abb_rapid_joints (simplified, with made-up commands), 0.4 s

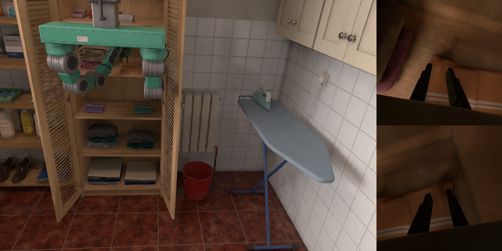R joints -3 17 48 69 42 -123 -136, 645 -201 1165, 57 2 -82, 3 -100 0, 32. L joints -25 26 45 59 27 -120 -119, 639 11 1165, 57 2 -82, 3 -100 0, 32. Torso joints 413. Base. Camera -1499 -305 1705, 89 -8 -44, -6 -100 6
T_ROB_R: MoveAbsJ [-3.4,17.1,48.4,68.7,41.8,-123.0,-136.2], v10, fine, tool0;
T_ROB_R: g_MoveTo 31.6;
T_ROB_L: MoveAbsJ [-24.5,26.0,45.0,58.7,26.5,-120.5,-118.9], v10, fine, tool0;
T_ROB_L: g_MoveTo 31.8;
Set_torso [412.7];
Set_base [0.0,0.0,0.0];

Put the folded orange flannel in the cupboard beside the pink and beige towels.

T_ROB_R: MoveAbsJ [-3.9,-5.4,55.6,93.8,41.2,-122.9,-136.1], v300, fine, tool0;
T_ROB_L: MoveAbsJ [-31.5,4.7,53.8,81.1,19.7,-122.9,-116.5], v300, fine, tool0;
